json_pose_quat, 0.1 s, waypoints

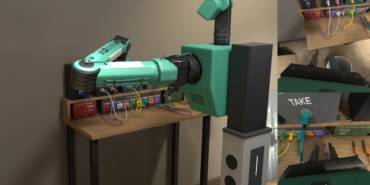R 710 -226 86, 63 11 -77, 17 -99 0, 32. L 433 325 287, 44 -15 -89, -35 -94 -1, 34. Base. Camera -1109 1249 632, 80 -55 -22, -56 -83 1
{"right": {"position": [0.710, -0.226, 0.086], "rotation": [0.028, -0.937, -0.079, -0.339], "gripper": 0.032}, "left": {"position": [0.433, 0.325, 0.287], "rotation": [0.037, 0.956, -0.172, 0.237], "gripper": 0.034}, "base": [0.000, 0.000, 0.000]}

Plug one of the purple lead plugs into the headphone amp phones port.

{"right": {"position": [0.713, -0.225, 0.080], "rotation": [0.028, -0.937, -0.078, -0.340]}, "left": {"position": [0.433, 0.326, 0.286], "rotation": [0.036, 0.956, -0.171, 0.236]}}
